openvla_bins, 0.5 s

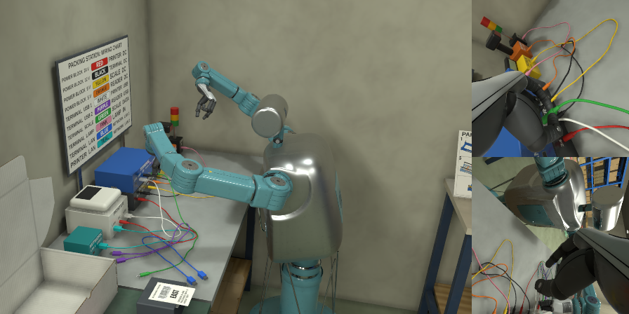R -153 -185 2134, -41 91 -8, 75 29 -59, 15, tips 15 26 124, 15 68 125, 6 44 74. L -319 74 1912, -21 95 24, -7 24 -97, 0, tips 18 -35 106, 20 -56 109, 7 -44 63. Base. Camera 974, 4 -92 -40

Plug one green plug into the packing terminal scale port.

128 128 128 128 128 128 40 128 128 128 128 128 128 128 128 128 121 121 193 122 143 136 0 128 128 128 128 128 128 128 128 128 128 128 128
